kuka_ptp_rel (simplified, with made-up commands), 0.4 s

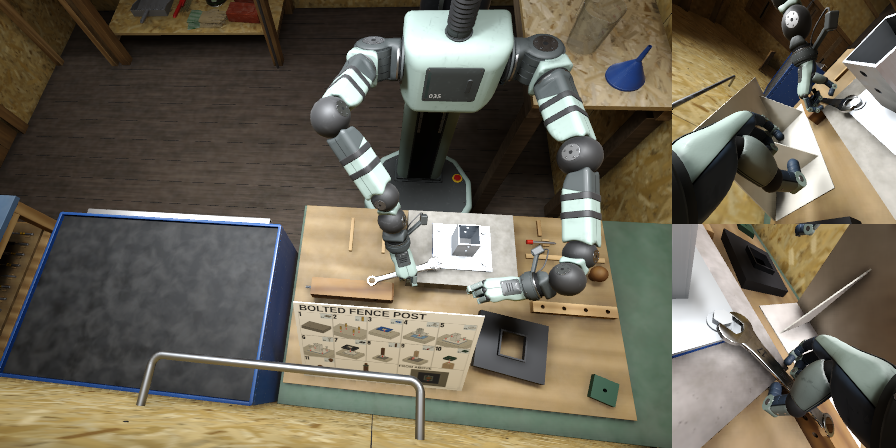R joints 114 19 41 92 24 5 -33, 587 -81 73, -5 8 -100, 95 33 -2, 18, tips 13 18 90, 14 61 92, 5 36 63, -8 34 56. L joints 95 16 39 32 -37 -61 -59, 655 85 161, 6 -34 -94, -15 93 -34, 19, tips 14 -17 91, 14 -62 92, 5 -36 62, -8 -34 55. Torso joints 708. Base. Camera 889 -161 1136, -38 -12 -92, -10 99 -9

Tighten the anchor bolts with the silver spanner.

R: PTP_REL {A1 -0.30, A2 0.57, A3 -0.14, A4 -0.60, A5 -1.34, A6 -1.02, A7 -1.40}
R: GRIP(10.3)
R: SET_thumb({thumb_x 0.5, thumb_y 4.5, thumb_z -0.6})
R: SET_index({index_x 0.8, index_y -4.5, index_z 0.0})
L: GRIP(19.0)
